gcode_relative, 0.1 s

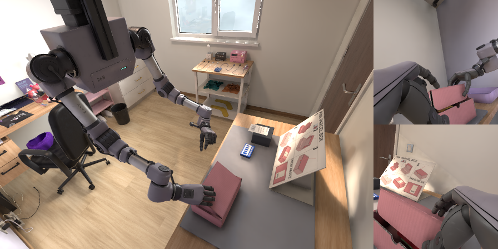R 596 -64 127, 18 54 -82, 88 29 38, 56, tips 14 10 124, 23 79 125, 5 83 126, -14 83 122, -35 82 110. L 464 146 143, 32 -81 -50, -65 20 -74, 35, tips 15 -12 124, 24 -81 126, 5 -44 74, -11 -40 66, -27 -38 59. Base. Camera 826 -418 865, -49 60 -63, 81 58 -8

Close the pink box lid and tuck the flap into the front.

T1 G91 G1 X-2.1 Y-0.6 Z-3.5 A0.1 B-0.7 C-0.5 S40.8
T2 G91 G1 X-0.9 Y1.5 Z-0.4 A0.2 B-0.2 C-0.5 S34.5
